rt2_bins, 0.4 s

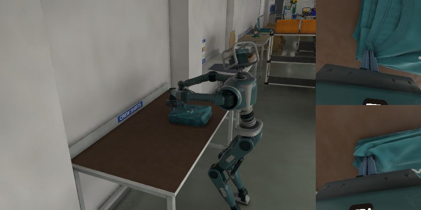R 597 -148 880, 3 0 -100, -99 -11 -3, 2. L 583 58 880, 4 0 -100, -99 -11 -4, 2. Base. Camera -443 1996 1829, 48 -80 -37, -86 -50 -5

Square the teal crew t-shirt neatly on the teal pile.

0 130 128 132 129 127 128 255 130 128 133 128 128 128 255 128 128 128
